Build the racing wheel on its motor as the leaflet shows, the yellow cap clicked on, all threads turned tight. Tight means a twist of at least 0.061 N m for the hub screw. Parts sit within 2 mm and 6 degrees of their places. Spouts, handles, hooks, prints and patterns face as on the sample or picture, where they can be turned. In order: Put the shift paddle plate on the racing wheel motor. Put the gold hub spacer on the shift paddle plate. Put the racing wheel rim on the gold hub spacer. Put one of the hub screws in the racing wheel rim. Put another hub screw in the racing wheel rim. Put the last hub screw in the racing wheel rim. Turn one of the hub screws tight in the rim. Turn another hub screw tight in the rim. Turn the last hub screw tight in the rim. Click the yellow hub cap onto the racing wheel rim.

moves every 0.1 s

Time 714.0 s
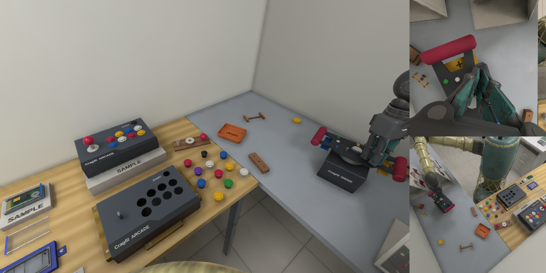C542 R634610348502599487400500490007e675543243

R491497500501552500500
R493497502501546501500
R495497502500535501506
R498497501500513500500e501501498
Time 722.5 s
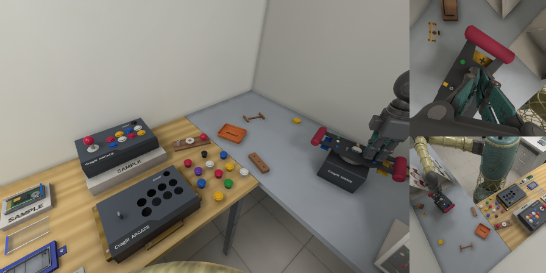C542 R637610351510599494451500413007e676546243

R494500495500543500500
R493500495500550500500
R492500496500551500500e499498501
R491500497500552500500
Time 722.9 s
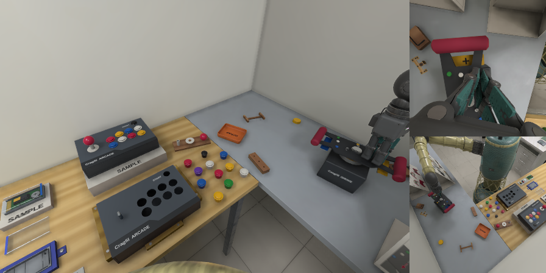C542 R635610349505599489407500464006e676544243

R491500499500552500500
R491500500500549500500
R492500502500545500500
R495500502500533500506
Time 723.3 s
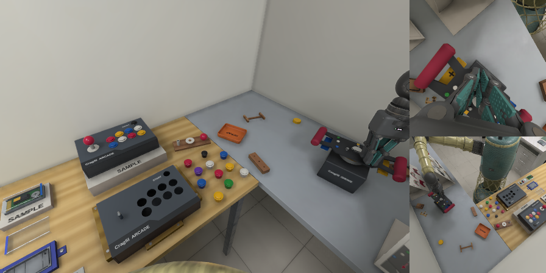C542 R631610349496599488407501537006e675541243

R498500500500510501500e502503497
R502500499500486500500
R505500499500466500500
R506499499500454500500
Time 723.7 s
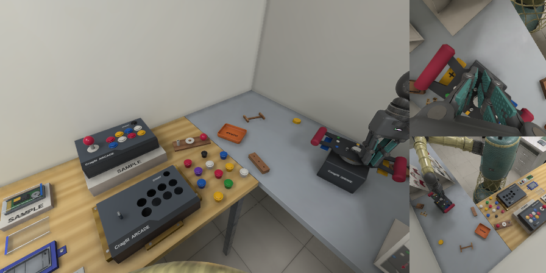C542 R632610349497599488403500524012e675542243

R507499500500450499500
R507500501500449500500e502507501
R507500504500449500500
R507500505500449500500
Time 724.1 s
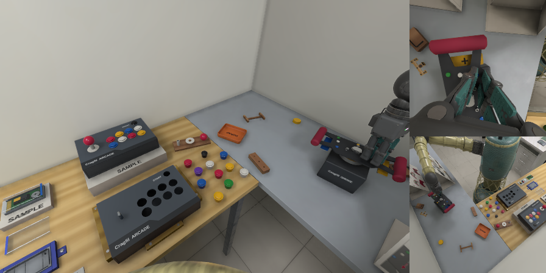C542 R636610349506599489414500450012e676544243

R505499505500452499500
R503499505500458499494
R502499504500476500500
R500500500500500500500
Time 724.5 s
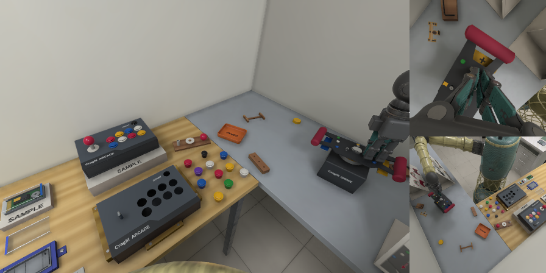C542 R638610351511599494455500411008e676545243

R497500497500522500500e500501501
R495500495500540500500
R493500494500549500497
R492500495500551500500
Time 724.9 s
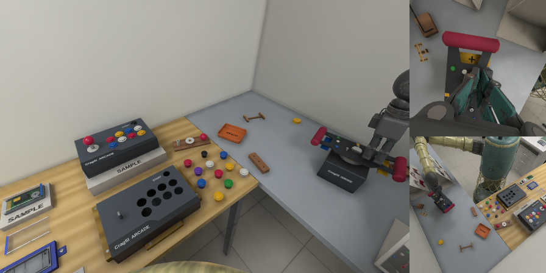C542 R636610349507599490417500444007e676544243

R492500497500551500500
R491500498500551500500e500499498
R491500499500550500500
R492500500500545500500
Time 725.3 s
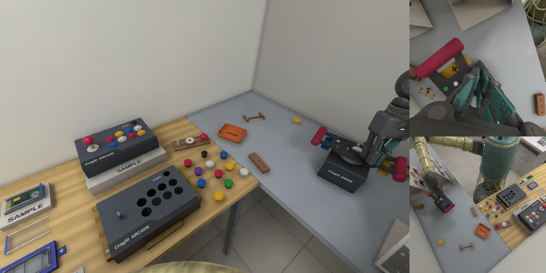C542 R632609349498599488402500518007e675542243

R494500501500537500506
R497500500500515501500
R501500499500491500500
R505500498500469500500
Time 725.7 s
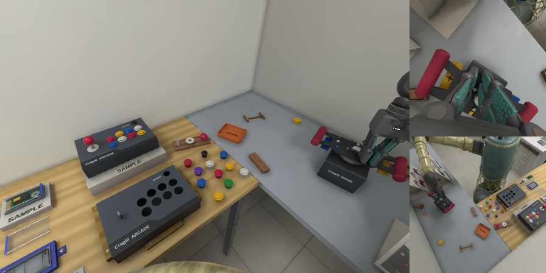C542 R631610349495599489409500541013e675541243

R506499499500455500500
R507499500500451500500e502507502
R507499501500450499500
R507500503500449499500
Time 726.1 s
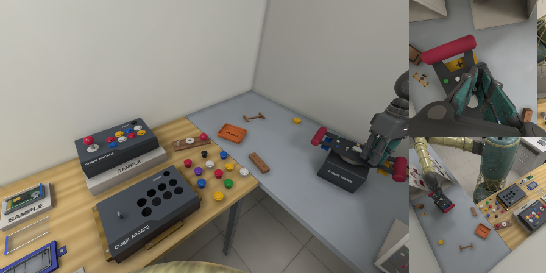C542 R635610349503599488404500471013e676544243

R506499505500449500500
R505500506500452500500
R504500506500457500500
R503500504500471499494e502506499
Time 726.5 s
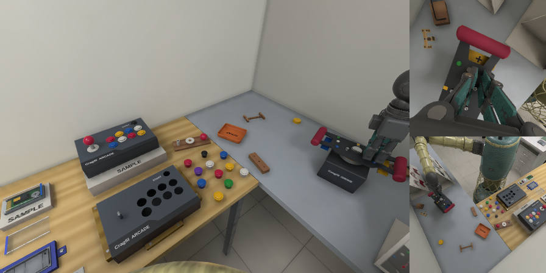C542 R637610351510599493448500415013e676545243

R500499500500495500500
R497500497500518500500
R495499495500537500497
R494499495500548500500
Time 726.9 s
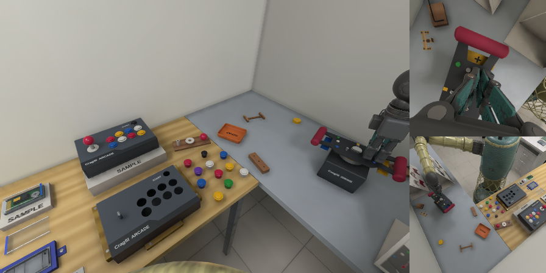C542 R637610350509599492432500427006e676545243

R492499495500551500500
R492499496500551500500e500498499
R491499498500551500500
R491499499500550500500
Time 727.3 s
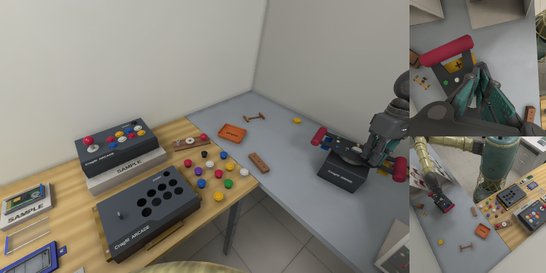C542 R633610348501599488400500496006e675543243

R492499501500546500500
R493499501500540500506
R497499500501519500500
R500499499501495500500
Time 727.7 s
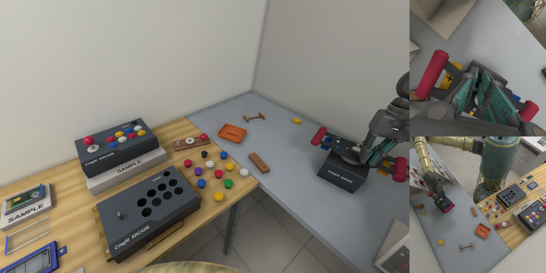C542 R631610349495599489412500547012e675541242

R504500499500474500500e501506502
R506500499499458500500e501507504
R507500500500451500500
R507499501500448500500
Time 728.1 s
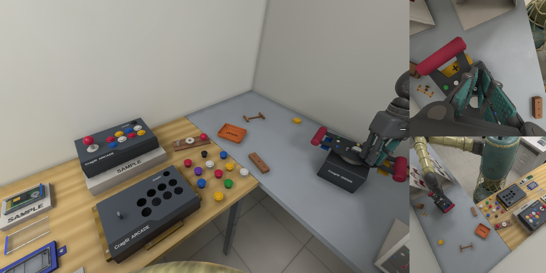C542 R633610348500599488400500494012e676543243

R507499502500449499500
R507500504500450499500
R506500505500451500500e502507500
R504500506500455500500
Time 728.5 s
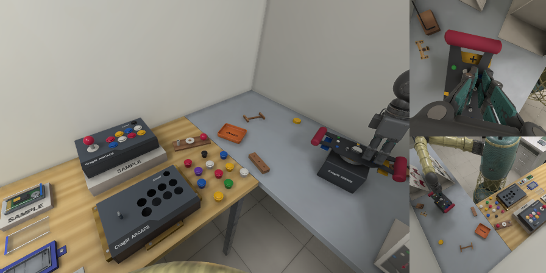C542 R637610350509599492433500426012e676545243

R503500505500465499500
R501499503500481499500
R499499501500494500500
hold
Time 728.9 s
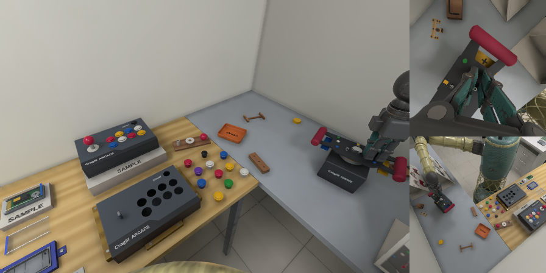C542 R638610352511599495461500408012e677546243

hold
R499500499500508500494
R498499497500518500500
R496499495500532500500
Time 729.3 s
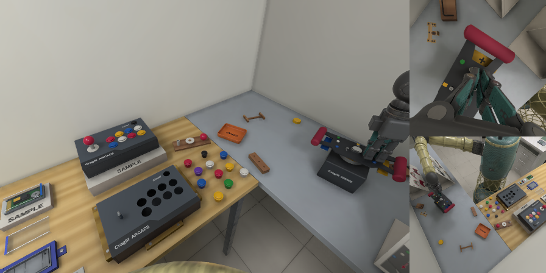C542 R637610351510599494449500414007e676546243

R494499495500544500500
R493499495500550500500e499498501
R492499496500551500497e500499500
R491499497500551501500e499497500
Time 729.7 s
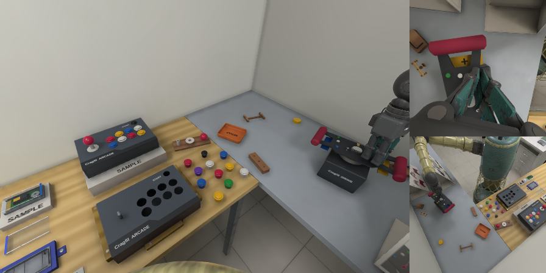C542 R635610349504599488405500469007e676544243

R491499499501551501500e499496498
R492499500500548500500e500497497
R493499501500543500500
R495499501500529500506
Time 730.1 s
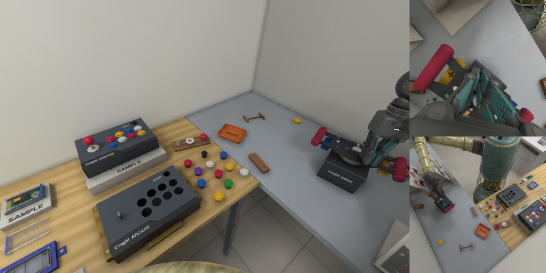C542 R631610349495599489408500540007e675543243

R499499500500505500500
R502499499500482500500
R505499499500463500500
R507499499500452500500
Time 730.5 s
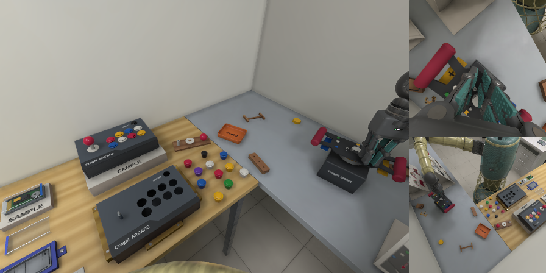C542 R632610349497599488402500520013e675543243

R508500500500449499500e502507501
R507501502500449499500
R507500504500450500500
R506499505500450500500
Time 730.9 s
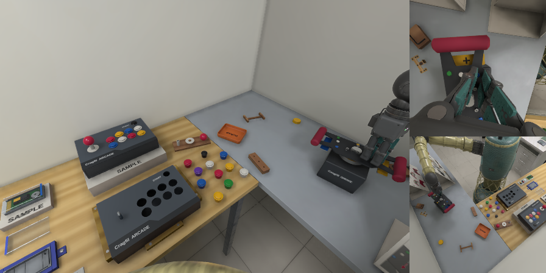C542 R636610349506599490416500446013e676545243

R504499505500454500500
R503500505500460499494
R501500503500480499500
R499500499500505500500e501504500
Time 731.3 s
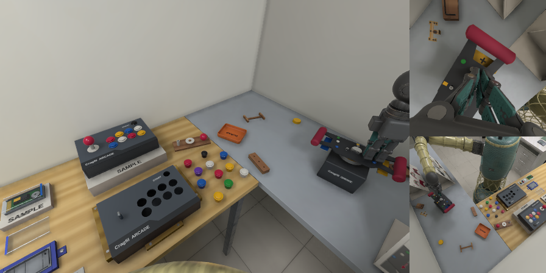C542 R637610351511599495456500410007e676546243

R497499497500527500497
R495499495500542500500
R493499495500550500500
R492499495500552500500
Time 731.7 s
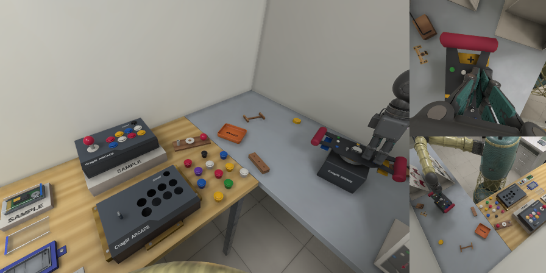C542 R636610349507599490415500448006e676545243

R492499497500551500500
R491499498500551501500e500499498
R491499500500549501500e501500497
R492499501500544500500e500498497
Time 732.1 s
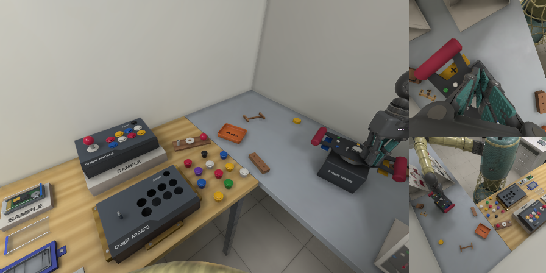C542 R632610349497599488402500522006e675543243

R494499501500533500506
R498499500500510500500
R502499499500486500500
R505500499500466500500
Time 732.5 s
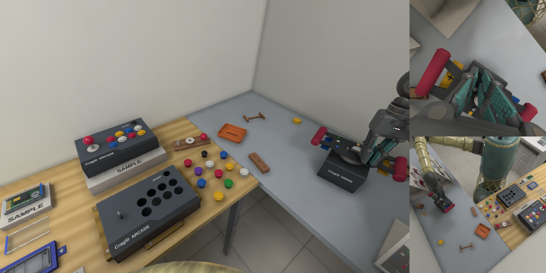C542 R631610349495599489408500539012e675542243

R507500499500454500500
R507500500500450499500
R507500501500449500500e502506501
R507500503500449500500e502507501
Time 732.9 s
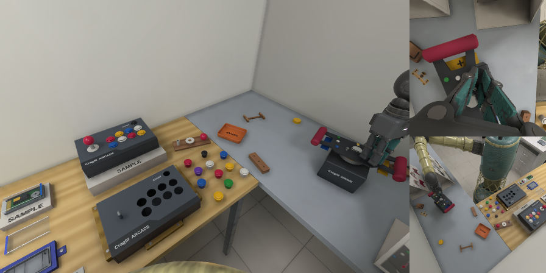C542 R635610349504599488406500466012e676544243

R507500505500450499500e502505499
R505499506500452499500e502505499
R503499506500458500494
R501500503500476500500
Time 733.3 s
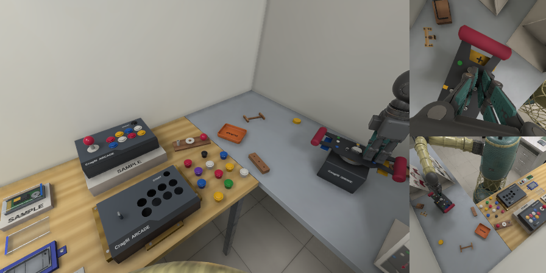C542 R637610351510599494451500413012e677547243

R499499500500500500500
R497499497500523500500
R495499495500540500500
R493499494500548500497
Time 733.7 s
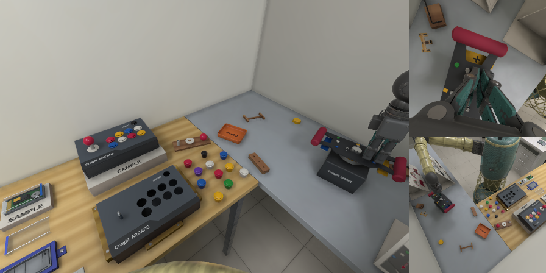C542 R636610350508599491429500430007e676545243

R492499495500551500500e499497500
R492499496500551500500e500499499
R491499498500550500500
R491499499500550500500
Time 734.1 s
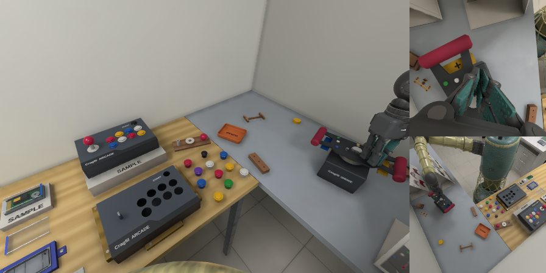C542 R633610349500599488400500499007e676544243

R492499500500546500500
R494499501500537500506
R497499500500514500500
R501499499500491500500
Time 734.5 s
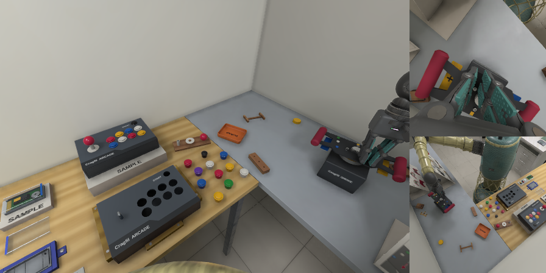C542 R631610349495599489412500547013e675542243

R504499499500470500500e502506500
R506500499500455500500
R508501499500450500500
R508499501500449500500
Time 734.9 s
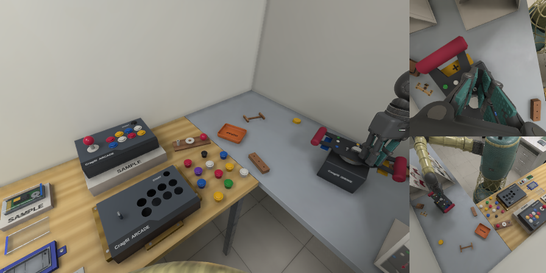C542 R634610348501599488401500490013e676544243

R507499503500449499500
R506500505500449499500e501506502
R505500506500451500500
R504500506500456500500
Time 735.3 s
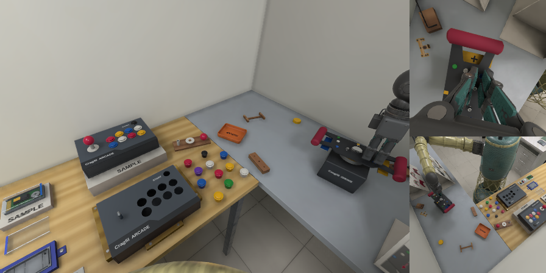C542 R637610350509599492435500424013e676546243

R502499504500471500494
R500499500500495499500
R497500497500519500500
R495500495500537500497
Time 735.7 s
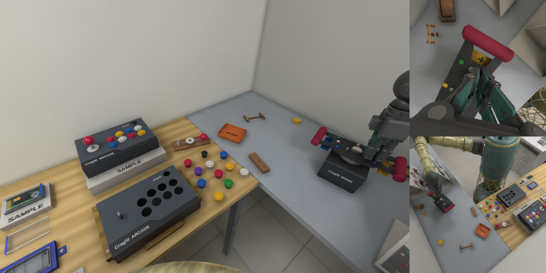C542 R637610351510599493445500417007e676546243

R494500494500547500500e499498501
R492500495500551500500e500499500
R492500496500552500500e499496500
R491499498500551501500e499496499
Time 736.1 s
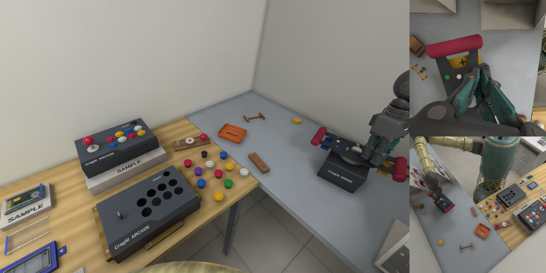C542 R634610349503599488403501477006e676544243

R491499499500550501500e500498498
R492499500500546500500
R493499501500540500500
R496499501500526500500
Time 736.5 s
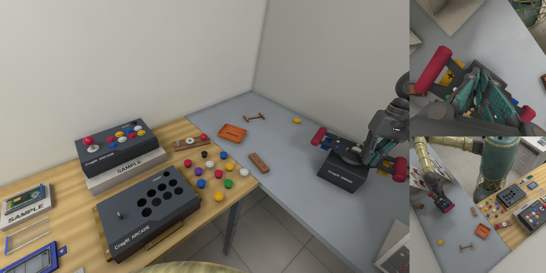C542 R631610349495599489410500544006e676543243

R498499500500510500500
hold
hold
R501499498500492500506
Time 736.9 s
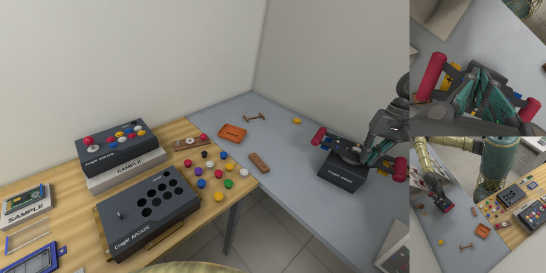C542 R631610349494599490415500553006e675543242

R502499498500482500500
R504499498500467500500
R506500499500455500500
R508501500500450500500e501507503
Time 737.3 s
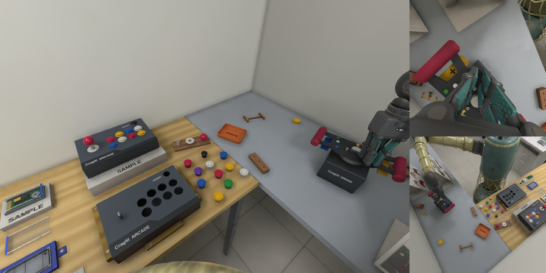C542 R633610348499599488400500509012e676543243

R508500501500449500500e502508501
R507499503500450499500e501505501
R506499505500449499500e501504501
R505500506500451499500
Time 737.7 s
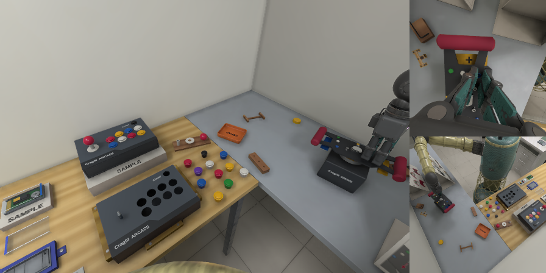C542 R636610350508599491423500437012e676546243

R504500506500457500500
R502499504500471500494
R500499500500495500500
R497499497500518500500
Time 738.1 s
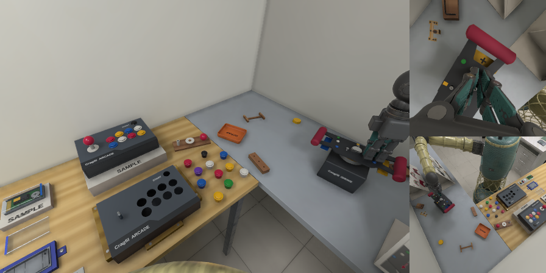C542 R637610351510599494454500411008e677546243

R495499495500537500500
R494499495500548500500e499498501
R492499495500551500497e499499502
R492499496500551500500
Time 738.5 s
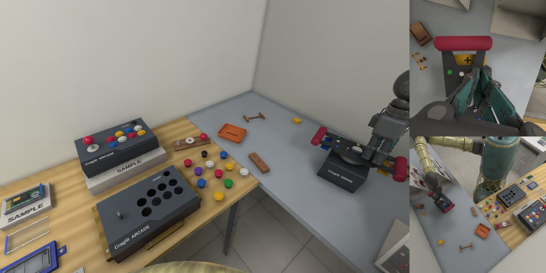C542 R635610349505599489409500458007e676545243

R491499498500551500500
R491499499500551500500
R492499501500546501500
R493499501500539501506e501500497
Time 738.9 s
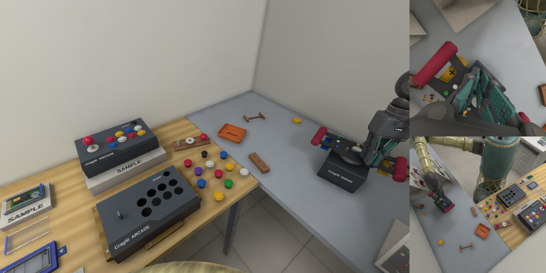C542 R632610349496599488405500531007e675543243

hold
R500499499500496500500
R504500499500473500500
R506500499500457500500
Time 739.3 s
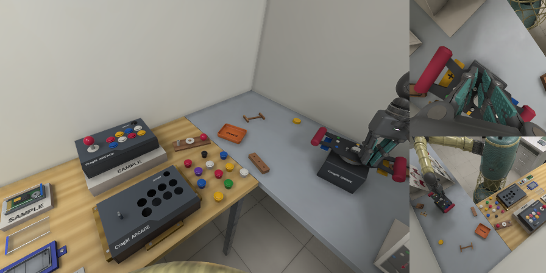C542 R632610349496599488405500531013e676544243

R507500499500451499500
R507499501500449499500
R507499503500449500500e502507500
R507500504500449500500
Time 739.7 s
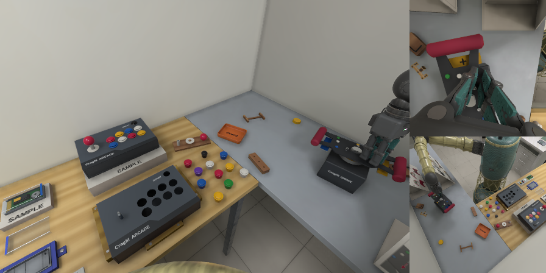C542 R635610349505599489410500456013e676545243

R507500505500450500500
R504499506500455499500
R501499505500467499494
R500500501500491500500
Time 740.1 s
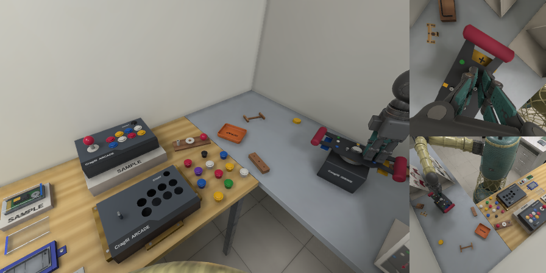C542 R637610351511599494455500411008e677546243

R499500498500514500500
R496500495500534500497e500500501
R494500494500547500500
R493500495500551500500
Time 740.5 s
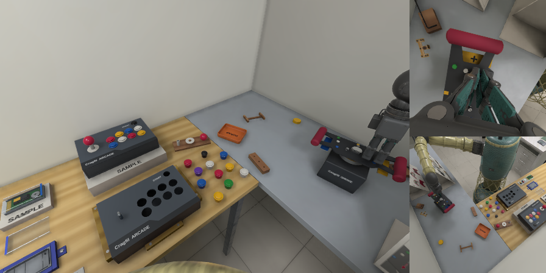C542 R636610350508599491422500438006e676546243

R492500496500551500500
R492500497500551501500
R491500498500551501500e500499497
R492500500500548500500e501500496
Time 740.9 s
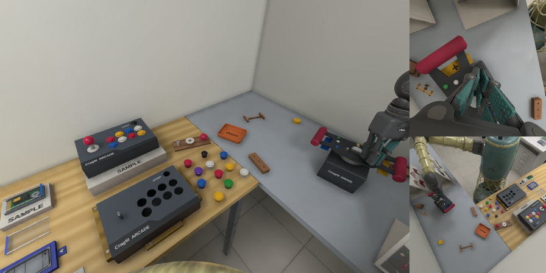C542 R633610349499599488401500511006e676544243

R493500500500542500506
R496499500500524500500
R499500499500500500500
R503500499500478500500
